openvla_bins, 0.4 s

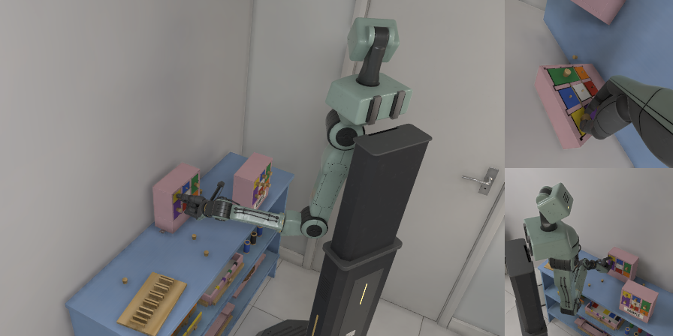R -290 125 1876, -90 -31 32, 15 46 88, 5, tips 20 39 149, 21 72 151, 8 54 77, -14 52 68. Base. Camera 1375, 8 -82 -57

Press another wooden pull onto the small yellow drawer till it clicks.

126 127 129 128 128 128 14 127 121 129 127 135 130 128 128 128 128 128 128 128 128 128
